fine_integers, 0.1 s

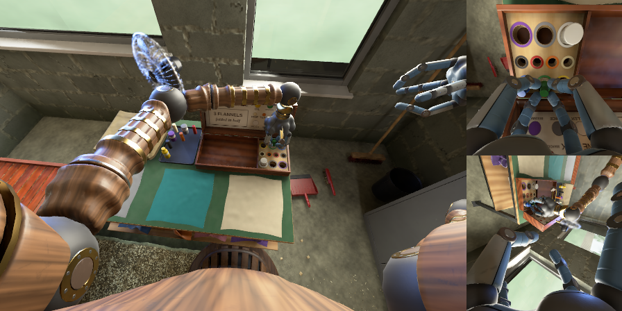R 609 -503 1243, 17 81 -56, 67 33 67, 40, tips 0 -30 179, 146 0 157, 0 30 179, -146 0 157. L 649 -164 915, 0 0 -100, -69 72 0, 25, tips 0 22 178, 22 0 179, 0 -22 179, -22 0 179. Camera 105 -1 1630, 53 4 -85, 7 -100 0
60858,-50333,124284,-10552,-23947,-13560,4047,0,-3009,17889,14577,2,15746,-29,2997,17864,-14580,2,15732,64935,-16359,91532,11673,-29138,28,2458,0,2185,17839,2222,-42,17857,15,-2233,17851,-2198,9,17890

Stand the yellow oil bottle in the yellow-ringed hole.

60853,-50316,124292,-10552,-23947,-13562,4024,0,-3008,17884,14550,2,15809,-30,2982,17855,-14564,2,15754,64940,-16373,92142,11673,-29138,28,2519,0,2186,17832,2236,-42,17856,28,-2260,17848,-2247,9,17892
